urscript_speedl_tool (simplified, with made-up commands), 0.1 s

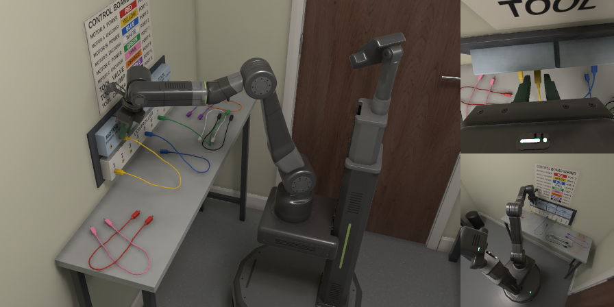R -344 948 1365, -32 94 10, 30 0 95, 25. Base. Camera 1177, 1 60 80, 100 -1 0

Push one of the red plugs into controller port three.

speedl(in_tool([-0.111, -0.140, -0.066, -0.38, 0.00, 1.07]), a=5)
rq_move(197)
set_base([0.000, 0.000, 0.00])
